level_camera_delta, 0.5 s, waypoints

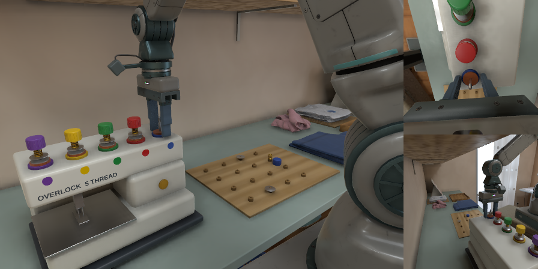R -100 197 600, 0 100 0, -62 0 79, 43. Base. Camera 418, -1 34 94, 100 2 0

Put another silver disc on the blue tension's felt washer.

R519443508500500500500 B500500500
